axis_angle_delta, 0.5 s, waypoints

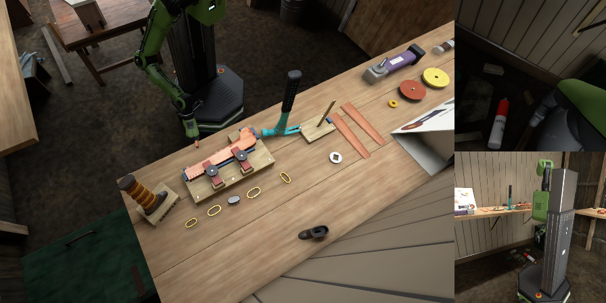R 343 -353 444, 0 0 -100, 88 -47 0, 39, tips 15 10 125, 15 84 126, 6 43 74, -10 40 66. Base. Camera 943 -649 1623, -33 28 -90, 66 75 -1

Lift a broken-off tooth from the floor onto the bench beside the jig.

position: 0.0 0.0 -12.6; gripper: 3.9; thumb: 0.0 0.0 0.0; index: 0.0 0.0 0.0; middle: 0.0 0.0 0.0; ring: 0.0 0.0 0.0
base: 0.0 0.0 0.0
